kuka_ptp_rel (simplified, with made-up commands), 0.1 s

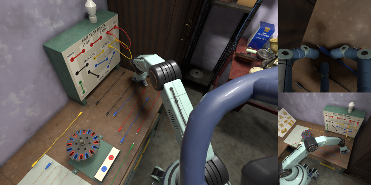R joints 40 49 71 -17 42 -115, 447 -494 27, -3 -35 -94, 5 93 -35, 26, tips 0 -21 132, 19 10 132, -18 11 133. Torso joints 265. Base. Camera 140 236 852, 26 -58 -77, -88 -46 5

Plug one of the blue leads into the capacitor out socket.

PTP_REL {A1 0.12, A2 0.81, A3 -0.45, A4 -0.07, A5 -0.38, A6 0.02}
GRIP(25.9)
